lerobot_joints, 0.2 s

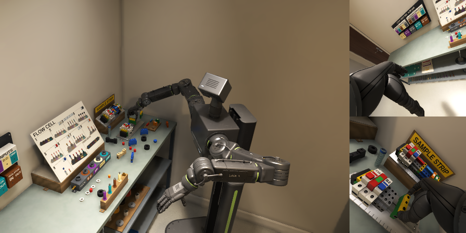R joints 73 97 -97 87 72 -32 34, 411 -629 92, -1 1 -100, 87 -49 -1, 25, tips 12 14 104, 13 65 105, 6 38 53, -8 35 47, -18 35 43. L joints 51 121 -40 118 109 -57 7, 363 465 351, 0 0 -100, -100 0 0, 81, tips 13 10 103, 18 -89 104, 3 -90 105, -11 -90 102, -24 -88 86. Torso joints 730. Base. Camera 589 1232 1193, -22 -84 -49, -97 21 8
{"right_j1.pos": 72.9, "right_j2.pos": 96.5, "right_j3.pos": -97.4, "right_j4.pos": 87.2, "right_j5.pos": 72.4, "right_j6.pos": -32.4, "right_j7.pos": 33.7, "right_grip.pos": 31, "right_thumb_x.pos": 12.1, "right_thumb_y.pos": 13.7, "right_thumb_z.pos": 104.3, "right_index_x.pos": 12.9, "right_index_y.pos": 64.6, "right_index_z.pos": 105.5, "right_middle_x.pos": 5.6, "right_middle_y.pos": 37.6, "right_middle_z.pos": 52.8, "right_ring_x.pos": -8.1, "right_ring_y.pos": 35.3, "right_ring_z.pos": 47.3, "right_little_x.pos": -18.3, "right_little_y.pos": 34.9, "right_little_z.pos": 43.1, "left_j1.pos": 51.4, "left_j2.pos": 120.8, "left_j3.pos": -40.3, "left_j4.pos": 117.9, "left_j5.pos": 109.2, "left_j6.pos": -57.4, "left_j7.pos": 7.5, "left_grip.pos": 100, "left_thumb_x.pos": 12.6, "left_thumb_y.pos": 10.3, "left_thumb_z.pos": 103.3, "left_index_x.pos": 17.8, "left_index_y.pos": -89.0, "left_index_z.pos": 104.3, "left_middle_x.pos": 3.3, "left_middle_y.pos": -89.5, "left_middle_z.pos": 105.3, "left_ring_x.pos": -10.6, "left_ring_y.pos": -90.1, "left_ring_z.pos": 102.1, "left_little_x.pos": -23.7, "left_little_y.pos": -87.9, "left_little_z.pos": 85.8, "t1.pos": 730.0, "forward.pos": 0.0, "left.pos": 0.0, "turn_left.pos": 0.0}

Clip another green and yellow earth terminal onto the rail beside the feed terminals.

{"right_j1.pos": 71.4, "right_j2.pos": 93.5, "right_j3.pos": -98.9, "right_j4.pos": 85.0, "right_j5.pos": 67.1, "right_j6.pos": -31.0, "right_j7.pos": 41.7, "right_grip.pos": 12, "right_thumb_x.pos": 13.5, "right_thumb_y.pos": 33.2, "right_thumb_z.pos": 100.2, "right_index_x.pos": 14.3, "right_index_y.pos": 45.7, "right_index_z.pos": 101.4, "right_middle_x.pos": 5.6, "right_middle_y.pos": 37.1, "right_middle_z.pos": 53.5, "right_ring_x.pos": -8.2, "right_ring_y.pos": 35.4, "right_ring_z.pos": 47.0, "right_little_x.pos": -18.0, "right_little_y.pos": 34.5, "right_little_z.pos": 43.1, "left_j1.pos": 51.5, "left_j2.pos": 120.8, "left_j3.pos": -40.3, "left_j4.pos": 117.9, "left_j5.pos": 109.2, "left_j6.pos": -57.4, "left_j7.pos": 7.4, "left_grip.pos": 100, "left_thumb_x.pos": 12.6, "left_thumb_y.pos": 10.3, "left_thumb_z.pos": 103.3, "left_index_x.pos": 17.8, "left_index_y.pos": -89.0, "left_index_z.pos": 104.3, "left_middle_x.pos": 3.3, "left_middle_y.pos": -89.5, "left_middle_z.pos": 105.3, "left_ring_x.pos": -10.6, "left_ring_y.pos": -90.1, "left_ring_z.pos": 102.1, "left_little_x.pos": -23.7, "left_little_y.pos": -87.9, "left_little_z.pos": 85.8, "t1.pos": 730.0, "forward.pos": 0.0, "left.pos": 0.0, "turn_left.pos": 0.0}
